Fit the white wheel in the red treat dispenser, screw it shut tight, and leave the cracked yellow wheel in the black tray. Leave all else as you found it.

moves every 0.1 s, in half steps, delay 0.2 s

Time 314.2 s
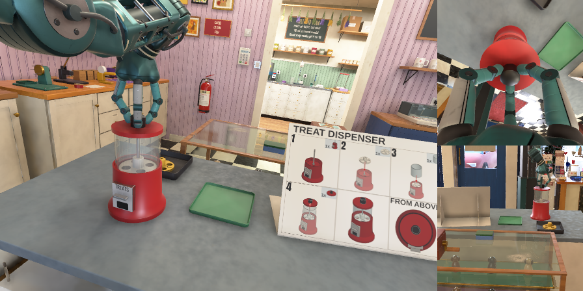C520 R456537389500600500598500478029t500477651i520511651m481511652e450490324

R502500499502564499500
R502500499502584499500
R500500500500596500500
R501500502500598500500
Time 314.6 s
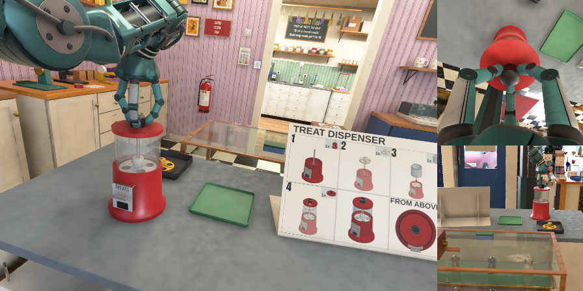C520 R456537389500600500590500455029t500477651i520511651m481511652e449496321

R503500501500596500500
R502500499500594500500t500513494i483490491m518490491
R501500502500580500500t500505498i494496497m506496497
R501500502502558499500t500499500i501500500m499500500
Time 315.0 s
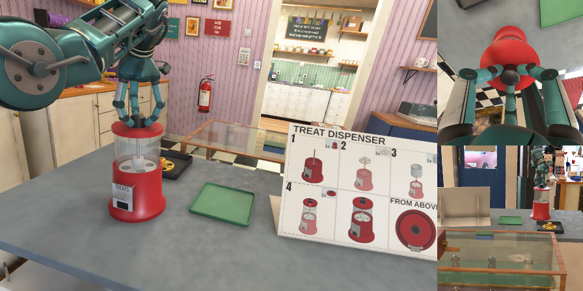C520 R456537389500600500534500406029t500477651i519511651m481511652e443507315

R502500499502514499500
R502500499500470500500t500498500i501501500m499500500
R500502500497426499500t500498500i502501500m499501500
R500502500497400499500t500494500i506503500m495503500
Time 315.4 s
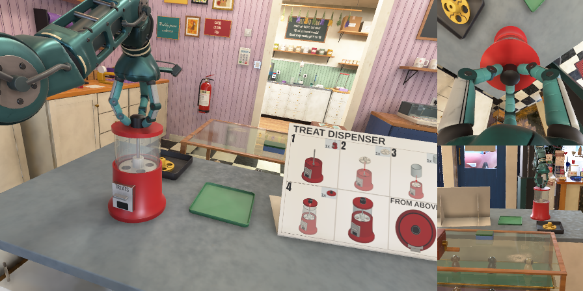C520 R456537389500600501504501400033t500475652i521512652m479512652e440508314

R500500500500386500500t500493500m493504499
R500498500501384502500t500501501i498499501m502499500
R500498500501384502500t500503501i497498501m503498501
R499496503501388502500m503498500
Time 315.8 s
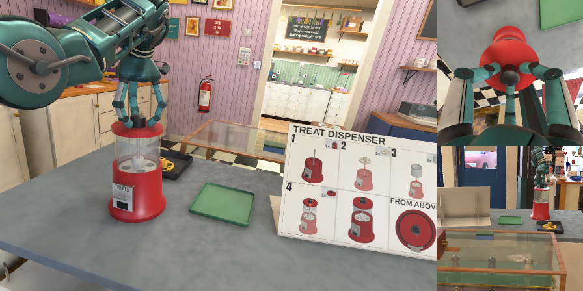C520 R456537389501600500569499428044t500469652i526515652m474515652e447500318

R499496503501406502500t500505500i497498500m504498500
R498498501498430501500t500512496i486492494m514492494
R499500498498458501500t500502500i498499500m502499500
Rt500506498i492495497m507496497
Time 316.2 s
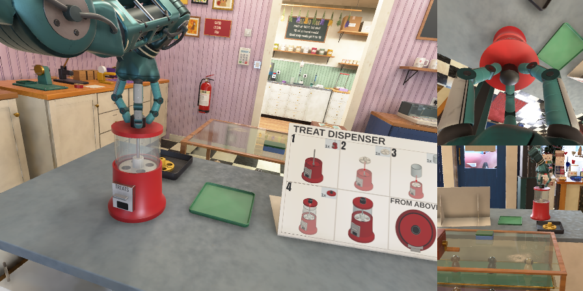C520 R456537389500600500600500491034t500474653i521512653m478513652e450485326

R500498500500514500500t500514494i483490491m516490491
R500500500500542500500t500512495i485491493m514492493
R500498500502576499500t500509496i489493494m511494495
R500498500502602499500t500507497i491495496m509495496
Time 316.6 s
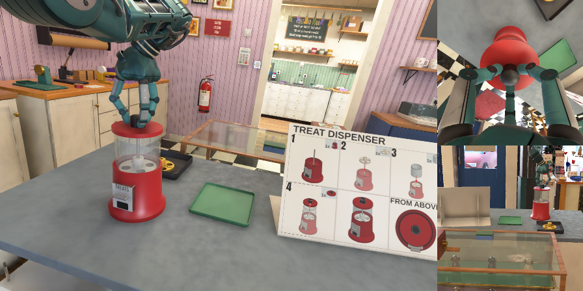C520 R456537389500600500600500496030t500476652i519511652m480512652e450486326

R500498500500614500500
R500498500500616500500t500508497
R499498498500616500500t500509496i489494495m511494495
R497498499502614499500t500507497i492495496m509495496
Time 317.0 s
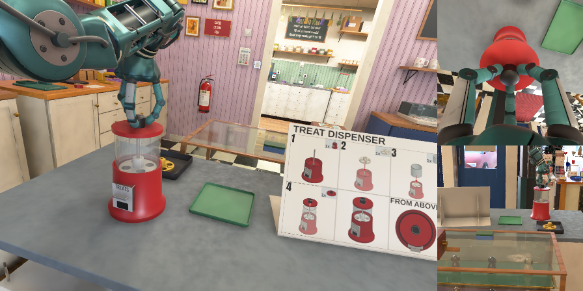C520 R456537389500600500574500433030t500476652i519511652m479512652e446502318

R498498501502596499500t500502499i497498499m503498499
R498498501500570500500t500499500i501500500m499500500
R498498501500520500500t500498500m499501500
R498498501500472500500t500498500i501501500m498501500
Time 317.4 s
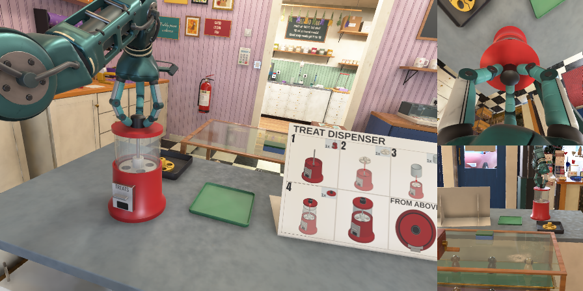C520 R456537389500600500516500401031t500476652i520512652m479512652e441508314

R500500500500428500500t500497500i501501500m498501500
R502502499500400500500t500494500i506503499m495503500
R502502499500386500500i507504499
R500500500500384500500t500503500i497499500m502499500
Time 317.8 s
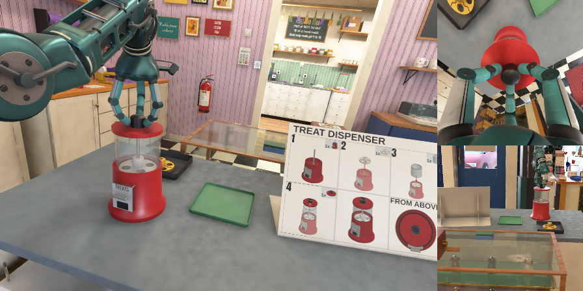C520 R456536389500600500526500404036t500473652i522513653m477513652e442507315

R500500500500384500500t500504500i497498500
R501500502500388500500t500504500
R501498502499408503500t500504500i496498500m504498500
R498498501498432501500t500506498i491495497m508495497
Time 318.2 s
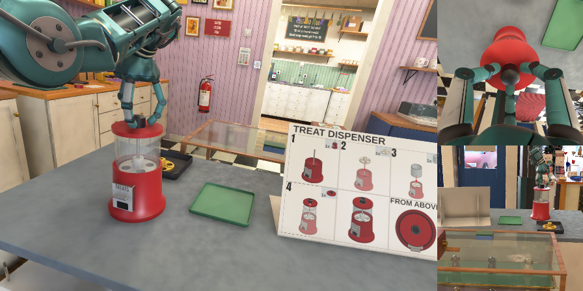C520 R456537389501600500588499452038t500472652i524514652m476514652e448497320

R499498498500460500500t500516494i480488490m520489490
R499500498500480500500t500521490i475486485m526485485
R500498500500492500500t500514494i482490490m518490490
Rt500512495i484491492m515491492
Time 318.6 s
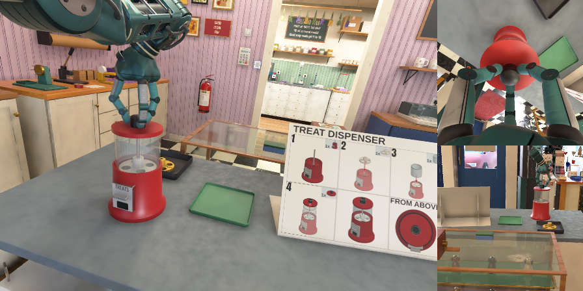C520 R456537389500600500600500502031t500476652i520512652m479512652e450483327

Rt500511496i486492493m514492493
Rt500510495m513492493
Rt500510496i487493494
Rt500509496i488493494m512493494
hold
Rt500510496
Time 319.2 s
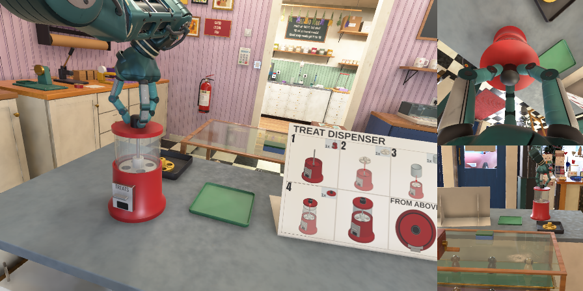C520 R456537389500600500600500505030t500476652i520511652m480512652e451482328

Rm513492494
Ri487492494
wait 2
R499496498500520500500
R500496500500546500500
R500498500500578500500
R500498500500600500500
R499498498502612499500
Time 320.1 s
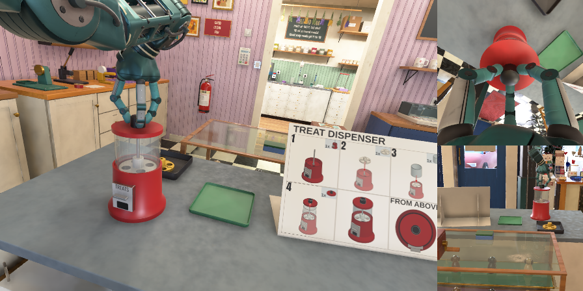C520 R456537389500600499599500484030t500476652i520511652m479512652e450487326

R499498498502616499500t500511495i486492492m514491492
R500498500500616500500t500513494i484491491m516490491
R498496501500614500500t500510496i487492494m513492494
R498496501502596499500t500503499i496497499m504497499
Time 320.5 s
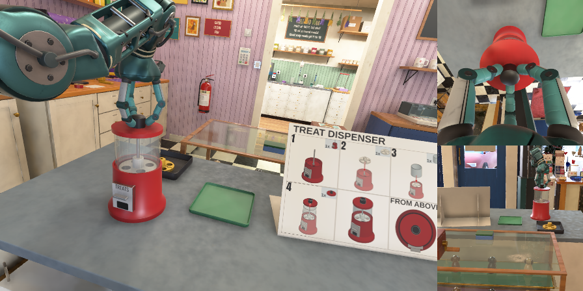C520 R456537389500600500559500419030t500476652i519511652m480512652e446502317

R498496501502570499500t500499500i501500500m499500500
R498496501500520500500t500498500i501501500m499501500
R498498501500472500500t500498500i501501500m499501500
R500500500500428500500t500497500i501501500m498501500
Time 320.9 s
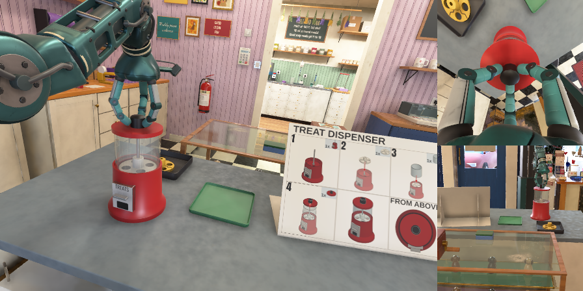C520 R456537389500600500503500400033t500475652i521512652m478513652e440508314

R502502499500400500500t500495500i505503499m495503499
R502502499500388500500i506503499m495503500
R500500500500384500500t500502500i497498500m503499500
R500500500498384501500t500503501i497498501m503498501
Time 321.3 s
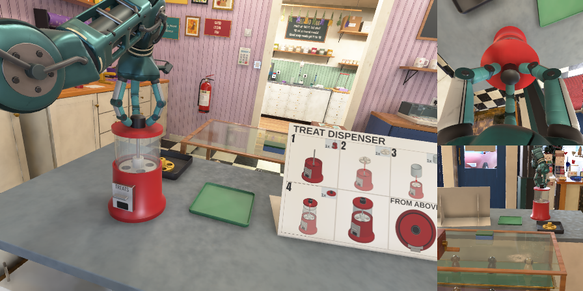C520 R456537389500600500553500415041t500471652i524514652m475514652e444505315

R500500500498388501500t500503501i497498501
R500498500501408502500t500504500i497498500m504498500
R498498501501432502500t500503499i496497498m504498498
R500500500500460500500t500510496i486492494m514492494
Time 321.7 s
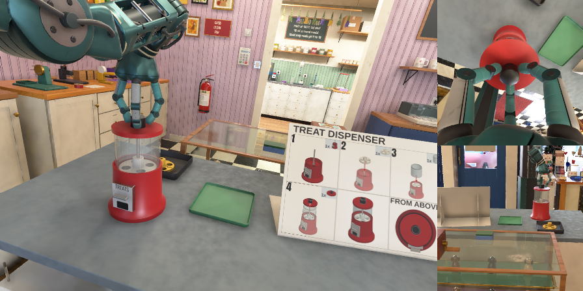C520 R456537389500600500599500485035t500474652i522513653m478513653e450488325

R500498500500482500500t500516493i479488489m521488489
R500498500500512500500t500512495i484491492m516491492
R500498500500542500500i485491493m515491493
R500498500500576500500t500510496m514492493
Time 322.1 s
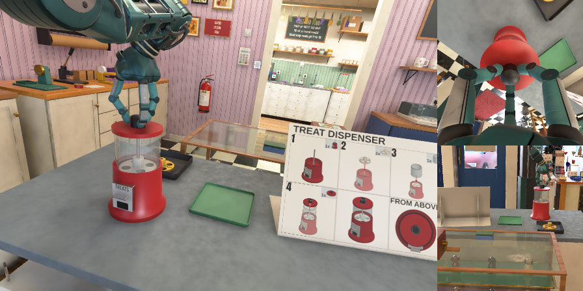C520 R456537389500600500600500503030t500476651i520512652m480512652e450483327

R500498500500600500500i486492493
R500498500500614500500
R500498500500616500500t500512495i484491492m516491492
R500498500502616499500t500513494i483490491m518490491
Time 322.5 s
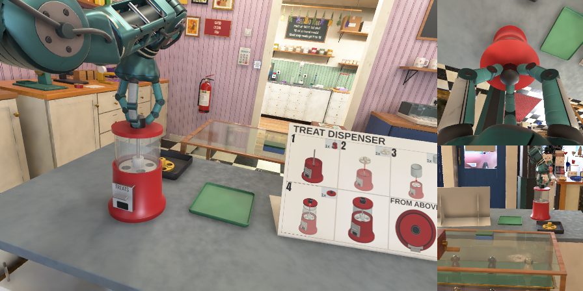C520 R456537389500600499580500440030t500476652i520512652m480512652e448498319

R498498501502614499500t500511496i486492493m514492493
R498498501502596499500t500503499i495497498m505497498
R498498501500570500500t500499500i501500500m499500500
R498498501500520500500t500498500i501501500m499501500
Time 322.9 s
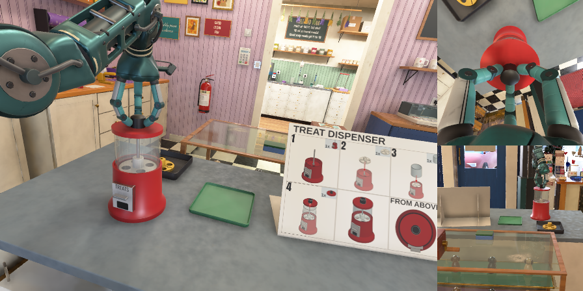C520 R456537389500600500516500401031t500476652i520512652m479512652e441508314

R498498501500472500500t500498500i501501500m499501500
R500500500499428498500t500498500i501501500m498501500
R502502499497400499500t500495500i505503500m495503500
R502502499498386501500t500495500i505503500
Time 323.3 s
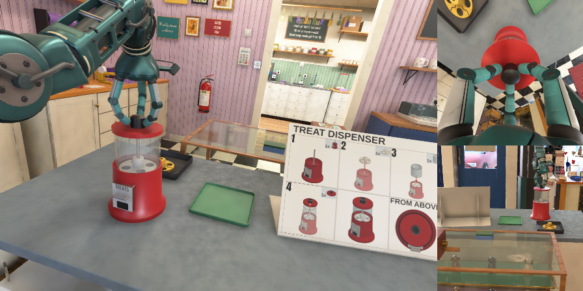C520 R455536389500600500526500404036t500473652i523513652m477513652e442507315

R500500500501384502500t500502500i497499500m503499500
R500500500501386502500i496498500m504498500
R500500500501388502500
R500498500501408502500t500504501i497498500m503498500
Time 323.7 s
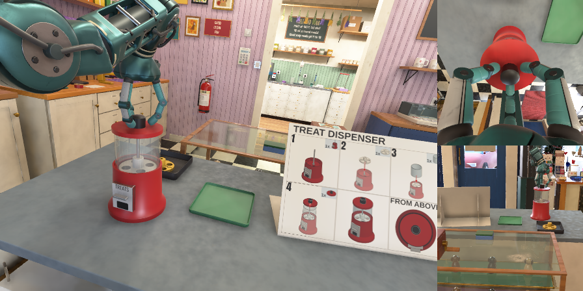C520 R456537389501600500582500443040t500472652i525514652m475514652e447500319

R500498500500432500500t500502500i496498499m504498499
R500498500500460500500t500510496i485492493m514492493
R500500500500478500500t500518491i476486486m524486486
Ri477487487m523487487
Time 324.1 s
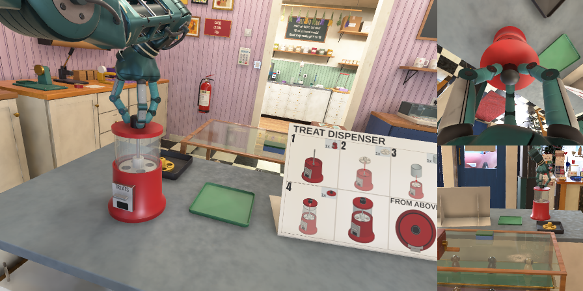C520 R456537389500600500600500499033t500475653i521512652m478512652e450486326

Rt500516493i479488489m521488489
Rt500515493i480488489m520488489
hold
R500498500500504500500i481489489
R500498500500520500500
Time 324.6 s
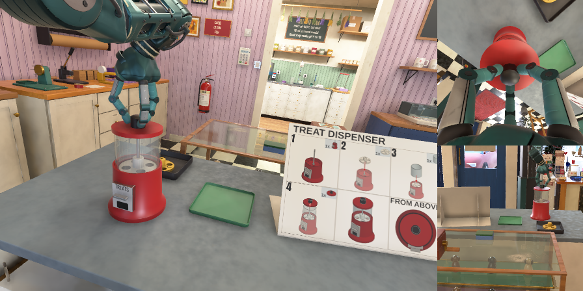C520 R456537389500600500600500505030t500476651i520511651m480512651e451483327

R500498500500544500500
R500498500500576500500
R500498500500600500500
R500498500500612500500
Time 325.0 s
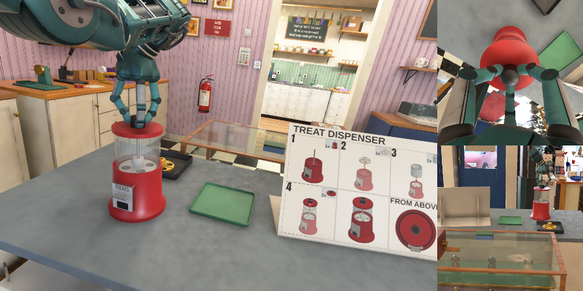C520 R456537389500600500597500476030t500476651i520511651m480512651e450491324

R500498500500616500500
R500498500500616500500
R498498501502614499500t500511495i485491492m515491492
R498498501502596499500t500504499i495497498m505497498
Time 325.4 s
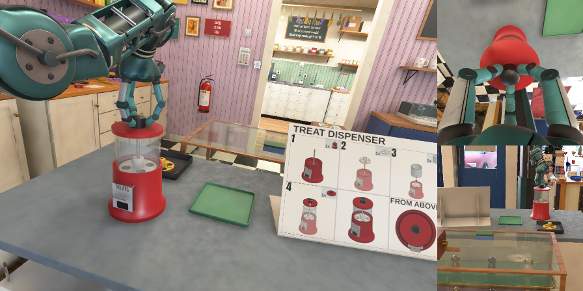C520 R456537389500600499550499413030t500476651i520511651m480512651e445504316

R498496501502570499500t500499500i501500500m499500500
R498498501500520500500t500499500
R498498501500472500500t500498500i501501500m499501500
R500500500497428499500t500497500i501501500m498501500
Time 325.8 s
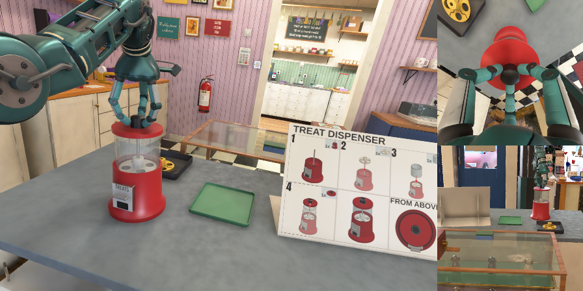C520 R456537389500600501504501400033t500475652i522513652m478513652e440508314

R502500499497400499500t500495500i504502500m496503500
R502502499500386500500t500495500i505503500m495503500
R500500500501384502500t500502501i498499501m502499501
R500500500501384502500m503498501
